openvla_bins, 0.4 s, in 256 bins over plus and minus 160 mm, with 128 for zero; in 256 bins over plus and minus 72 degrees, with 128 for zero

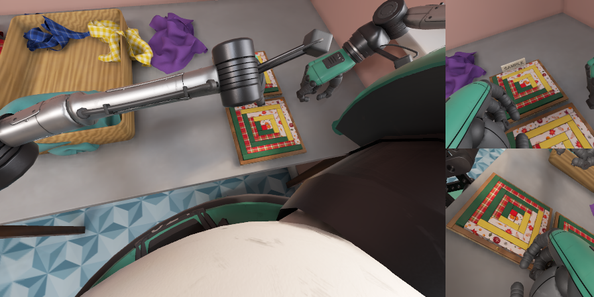R 258 -140 544, 5 48 87, -99 16 -3, 9, tips 17 30 107, 17 65 108, 6 43 74, -10 40 66, -21 39 59. L 81 -129 433, 36 30 88, 19 90 -38, 9, tips 17 -30 106, 17 -65 108, 6 -43 74, -10 -41 66, -22 -39 59. Base. Head -27 61. Camera 492, 6 -39 -92

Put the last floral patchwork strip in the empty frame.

128 128 128 128 128 128 25 128 128 128 128 128 128 128 128 128 128 128 128 128 128 128 107 153 106 128 128 128 23 128 128 128 128 128 128 128 128 128 128 128 128 128 128 128 128 128 128 128 128
